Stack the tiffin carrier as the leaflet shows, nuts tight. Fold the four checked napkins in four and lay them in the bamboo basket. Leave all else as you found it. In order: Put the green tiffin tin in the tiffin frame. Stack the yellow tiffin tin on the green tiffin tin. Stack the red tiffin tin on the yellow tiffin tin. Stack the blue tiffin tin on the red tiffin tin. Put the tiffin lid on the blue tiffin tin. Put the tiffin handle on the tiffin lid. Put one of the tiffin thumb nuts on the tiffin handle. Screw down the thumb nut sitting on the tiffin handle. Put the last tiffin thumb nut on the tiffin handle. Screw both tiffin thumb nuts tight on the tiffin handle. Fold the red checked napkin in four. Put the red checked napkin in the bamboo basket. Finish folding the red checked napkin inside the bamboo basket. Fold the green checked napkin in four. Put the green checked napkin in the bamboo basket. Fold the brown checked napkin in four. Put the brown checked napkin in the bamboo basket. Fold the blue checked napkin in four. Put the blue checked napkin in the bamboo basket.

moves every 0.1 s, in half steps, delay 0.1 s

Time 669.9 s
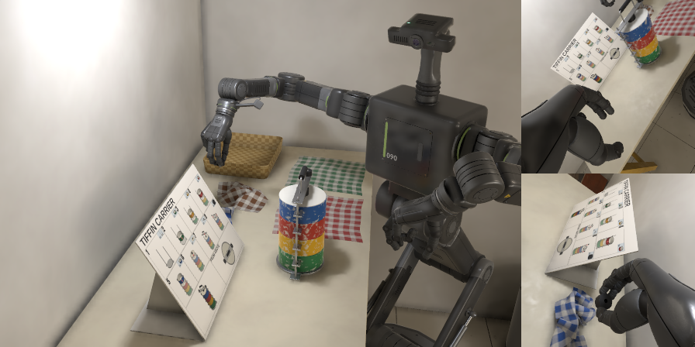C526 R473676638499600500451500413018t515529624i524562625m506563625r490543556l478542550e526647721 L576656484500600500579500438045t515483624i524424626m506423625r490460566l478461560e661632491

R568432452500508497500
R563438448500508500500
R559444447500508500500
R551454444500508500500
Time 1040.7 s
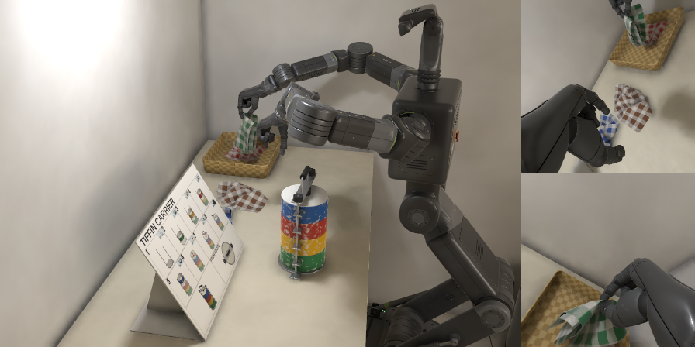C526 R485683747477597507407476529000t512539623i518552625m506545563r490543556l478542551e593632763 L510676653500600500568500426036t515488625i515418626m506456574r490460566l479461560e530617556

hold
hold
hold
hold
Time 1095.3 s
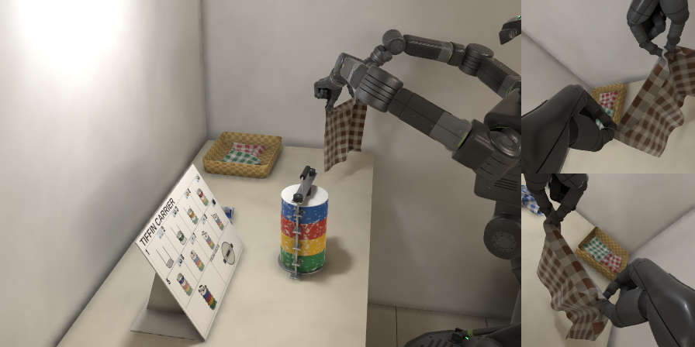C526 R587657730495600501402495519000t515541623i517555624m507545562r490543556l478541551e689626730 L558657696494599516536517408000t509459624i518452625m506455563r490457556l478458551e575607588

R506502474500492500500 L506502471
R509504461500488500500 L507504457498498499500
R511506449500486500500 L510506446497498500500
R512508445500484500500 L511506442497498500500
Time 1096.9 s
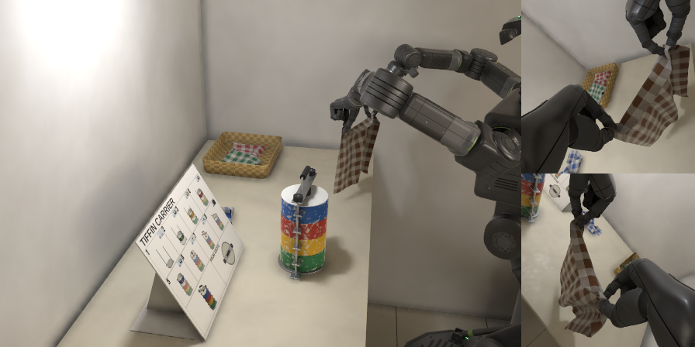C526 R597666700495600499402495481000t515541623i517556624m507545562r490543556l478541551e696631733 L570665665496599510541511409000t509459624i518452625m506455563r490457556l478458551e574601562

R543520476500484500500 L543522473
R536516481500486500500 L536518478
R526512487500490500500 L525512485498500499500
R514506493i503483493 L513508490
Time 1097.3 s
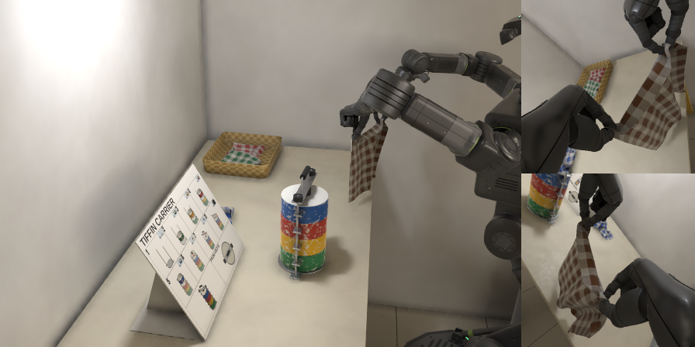C526 R604669696494600498404494472000t515541623i517556624m507545562r490543556l478541551e700634734 L577669661496600509541510409000t509459624i518452625m506455563r490457556l478458551e574601560

hold
hold
hold
Rt501516493
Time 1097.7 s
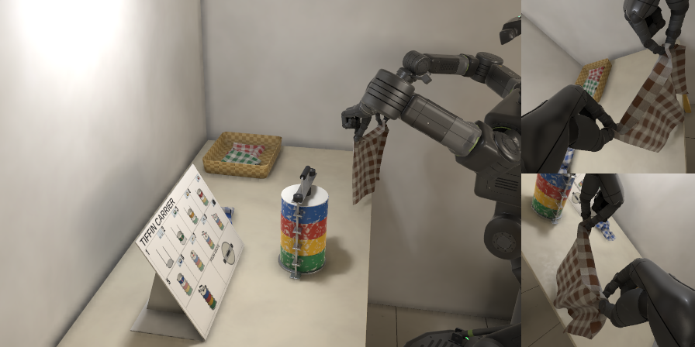C526 R604669696495600498404494472000t516541623i518555624m507545562r490543556l478541551e701634734 L577670661496600508541509409000t509459624i518452625m506455563r490457556l478458551e574601560

hold
hold
hold
hold
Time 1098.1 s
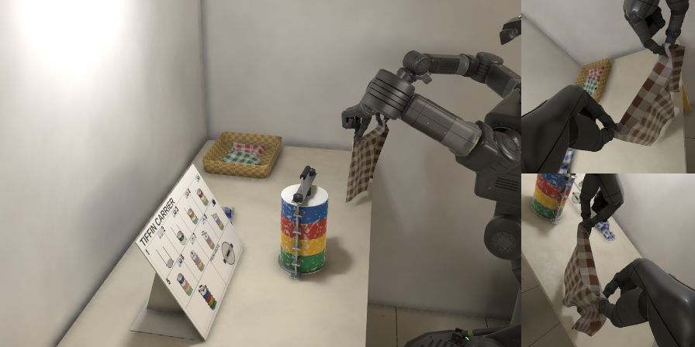C526 R604669696495600498404494472000t516541623i519555624m507545562r490543556l478541551e701634734 L577670661496600508541509409000t509459624i518452625m506455563r490457556l478458551e574601560

hold
hold
hold
hold
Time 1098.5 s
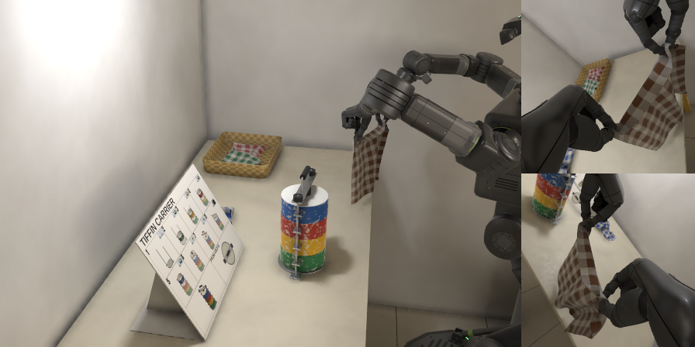C526 R604669696495600498404494472000t516541623i519555624m507545562r490543556l478541551e701634734 L577670661496600508541509409000t509459624i518452625m506455563r490457556l478458551e574601560

hold
hold
hold
hold
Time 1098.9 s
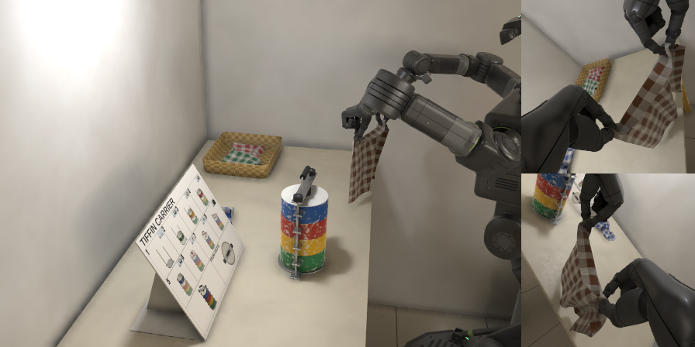C526 R604669696495600498404494472000t516541623i519555624m507545562r490543556l478541551e701634734 L577670661496600508541509409000t509459624i518452625m506455563r490457556l478458551e574601560

hold
hold
hold
hold
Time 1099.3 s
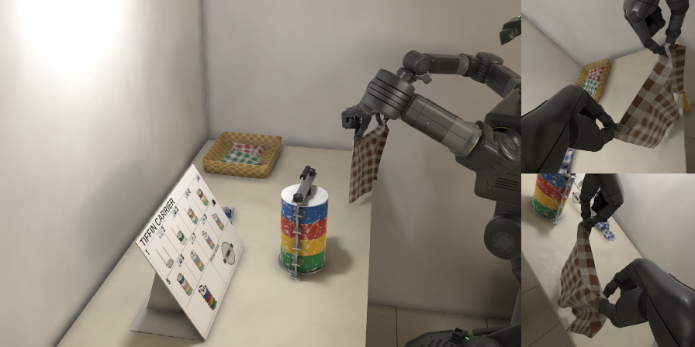C526 R604669696495600498404494472000t516541623i519555624m507545562r490543556l478541551e701634734 L577670661496600508541509409000t509459624i518452625m506455563r490457556l478458551e574601560

hold
hold
hold
hold
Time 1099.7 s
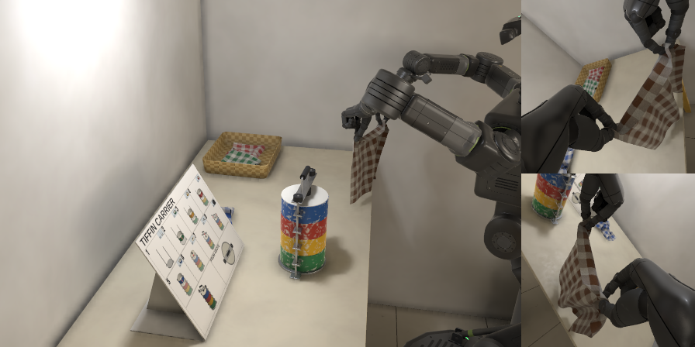C526 R604669696495600498404494472000t516541623i519555624m507545562r490543556l478541551e701634734 L577670661496600508541509409000t509459624i518452625m506455563r490457556l478458551e574601560

hold
hold
R500508503e498496499 L497508500
R494518508 L492516504
R487526513 L487528510
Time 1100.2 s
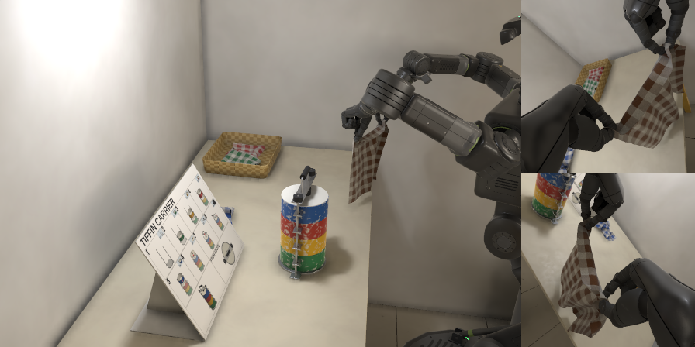C526 R604670696495600498404494472000t516541623i519555624m507545562r490543556l478541551e701634734 L577670661496600508541509409000t509459624i518452625m506455563r490457556l478458551e574602561

R482534516 L480534515
R478536518 L476536517
R476534519 L476534517e493516525
R476532519 L476532517
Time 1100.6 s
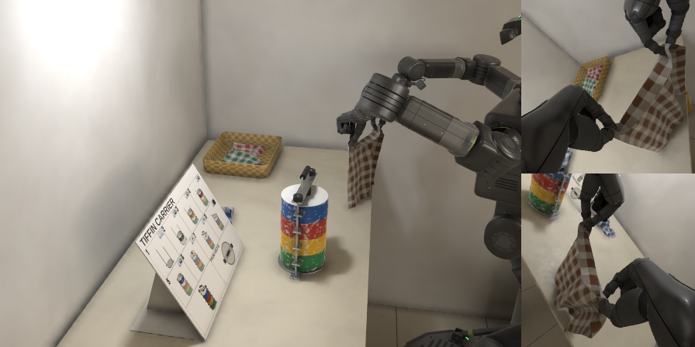C526 R600677699495600498404494472000t516541623i519555624m507545562r490543556l478541551e698637734 L573677664497600508541509409000t509459624i518452625m506455563r490457556l478458551e572605565

R476530519 L475532518
R474530523500502500500 L472532521
R471530523 L469530522e487532523
R471530523 L469530522e483542517
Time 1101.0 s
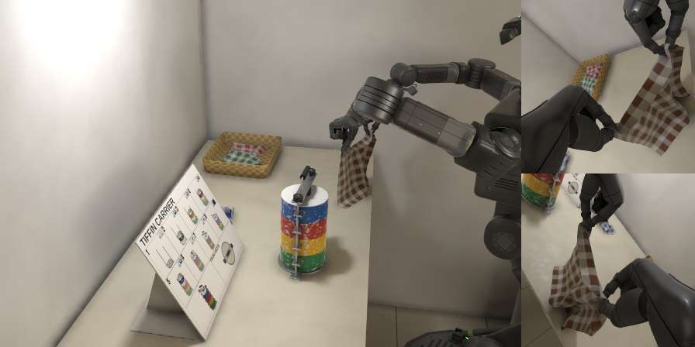C526 R595683703495600498404495472000t516541623i519555624m507545562r490543556l478541551e694640733 L568683669496600508541509409000t509459624i518452625m506455563r490457556l478458551e570610569

R471530523 L471530520
R474532523502502501500 L472532518
R474530523 L472530521
R475530524500504503500 L474530520
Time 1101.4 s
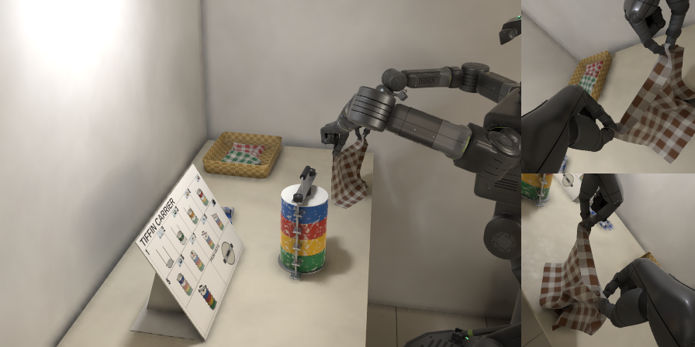C526 R589689708495600498404495473000t516541623i519555624m507545562r490543556l478541551e690643732 L561689673497600508541509409000t509459624i518452625m506455563r490457556l478458551e568616573

R474530523500506503500 L474530520
R474532523500506503500e479514494 L474532520
R475532521500506503500e479512494 L472532521
R474532523499506504500 L471532520502500501500
